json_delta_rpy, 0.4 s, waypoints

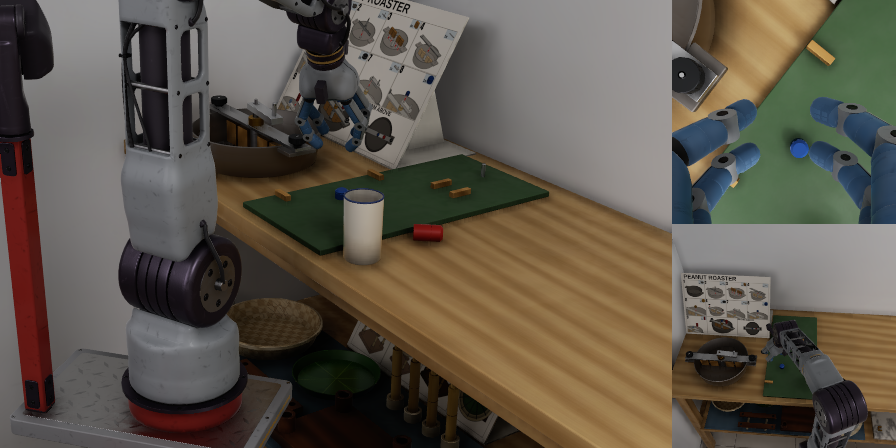R 745 -102 108, 37 -3 -93, -2 -100 3, 37, tips 18 -26 146, 18 26 147, -18 27 147, -18 -27 147. Camera -901 -531 656, 89 23 -38, 26 -97 2

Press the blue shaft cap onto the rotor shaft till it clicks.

{"arm": {"position": {"x": -14.7, "y": -19.9, "z": -39.9}, "rotation": {"roll": 0.9, "pitch": -3.3, "yaw": -8.5}, "thumb": {"thumb_x": 0.0, "thumb_y": -0.8, "thumb_z": -0.2}, "index": {"index_x": 0.0, "index_y": -0.1, "index_z": 0.1}, "middle": {"middle_x": 0.0, "middle_y": -0.1, "middle_z": 0.1}, "ring": {"ring_x": 0.0, "ring_y": 0.1, "ring_z": 0.1}}}
